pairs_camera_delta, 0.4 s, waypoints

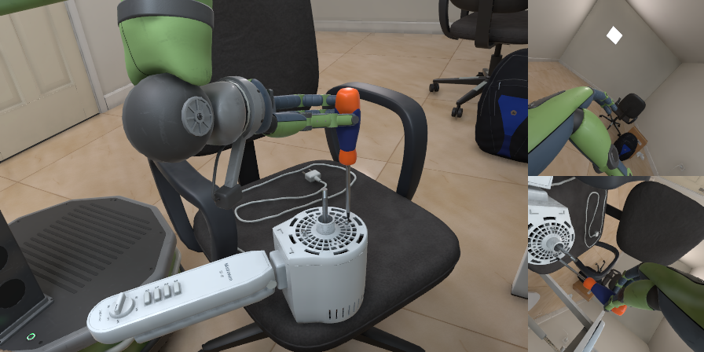R 106 -81 531, 96 -9 25, -26 -24 93, 20, tips 27 49 145, 24 87 145, 6 82 147. L -295 -662 1097, 98 21 0, -13 62 -77, 118, tips 15 27 141, 23 -110 144, 6 -110 144. Camera 987, -10 -85 -52

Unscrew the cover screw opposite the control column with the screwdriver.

R: position x=-13 y=-6 z=+5 rotation rx=+3.5 ry=+34.3 rz=+20.5 grip=-15 thumb thumb_x=+0 thumb_y=+40 thumb_z=-15 index index_x=-1 index_y=-23 index_z=-4 middle middle_x=+0 middle_y=-16 middle_z=-5 | L: position x=-1 y=+0 z=+0
